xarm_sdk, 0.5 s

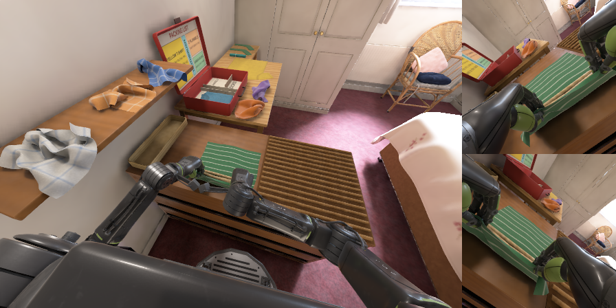R 397 58 760, 16 5 -99, 99 0 16, 0, tips 13 44 125, 22 52 126, 4 52 127, -12 47 122, -28 49 109. L 413 221 759, 15 -8 -99, -97 18 -16, 0, tips 16 -45 122, 22 -56 125, 3 -53 124, -13 -50 122, -28 -52 109. Base. Head 12 50. Camera 96 18 1316, 63 13 -77, 21 -98 0
right.set_servo_cartesian([396.7, 58.3, 759.9, 170.6, -3.0, 90.2])
right.set_gripper_position(0)
right.move_thumb(13.3, 43.9, 124.7)
right.move_index(22.4, 52.1, 126.2)
right.move_middle(4.2, 52.1, 126.7)
right.move_ring(-12.3, 46.9, 122.1)
right.move_little(-27.8, 49.3, 109.5)
left.set_servo_cartesian([413.1, 221.4, 759.0, -170.5, -3.0, -101.1])
left.set_gripper_position(0)
left.move_thumb(15.8, -45.2, 121.8)
left.move_index(22.0, -56.0, 125.2)
left.move_middle(3.5, -53.3, 124.2)
left.move_ring(-12.6, -50.3, 121.6)
left.move_little(-27.8, -52.4, 109.3)
base.move(0.0, 0.0, 0.0)
head.move(11.9, 50.0)

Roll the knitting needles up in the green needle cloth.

right.set_servo_cartesian([426.9, 54.7, 761.0, 181.5, -3.1, 89.7])
right.move_thumb(17.6, 67.3, 114.7)
right.move_index(19.9, 36.3, 119.3)
right.move_middle(4.2, 44.1, 122.7)
right.move_ring(-12.4, 46.8, 122.1)
right.move_little(-27.7, 49.2, 109.5)
left.set_servo_cartesian([442.2, 220.3, 760.0, -182.0, -3.1, -100.5])
left.move_thumb(17.3, -57.8, 116.1)
left.move_index(20.5, -45.1, 121.0)
left.move_middle(3.8, -50.3, 122.9)
left.move_ring(-12.6, -51.1, 121.6)
left.move_little(-27.7, -52.4, 109.3)
base.move(-0.2, 0.0, 0.0)
head.move(11.8, 50.0)
